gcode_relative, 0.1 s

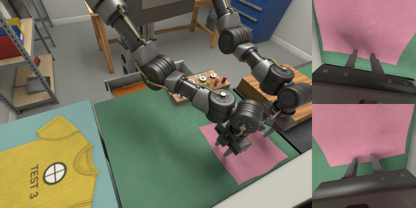R 639 -74 828, 0 0 -100, 99 -17 0, 38. L 676 128 828, 0 0 -100, -99 17 0, 38. Base. Camera 714 -448 1406, -52 38 -76, 57 82 2

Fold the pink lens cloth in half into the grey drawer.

T1 G91 G1 X-0.1 Y-0.2 Z-3.9
T2 G91 G1 X0.2 Y0.6 Z-4.4
